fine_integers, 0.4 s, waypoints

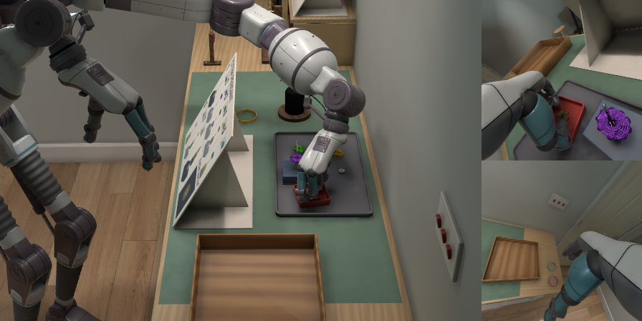R 729 -329 420, 0 0 -100, 100 0 0, 119, tips 21 -14 152, 30 130 154, 6 130 155. L 866 195 22, 0 0 -100, -2 100 0, 21, tips 24 -29 134, 25 -87 136, 9 -54 93. Base. Camera 1518 -1173 1150, -44 70 -56, 85 52 -2
72943,-32898,41960,22212,22214,-25,11900,2131,-1357,15191,2993,12958,15360,575,13027,15451,86623,19481,2197,-317,31375,9,2134,2433,-2893,13366,2502,-8687,13562,886,-5446,9262,0,0,0

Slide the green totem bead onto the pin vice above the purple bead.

72941,-32896,41961,22211,22215,-25,11900,2125,-1353,15192,2996,12954,15362,572,13023,15453,85609,21083,12588,-3050,31230,60,2765,2433,-2543,13366,2502,-9187,13562,887,-5451,9287,-7,-3,-2
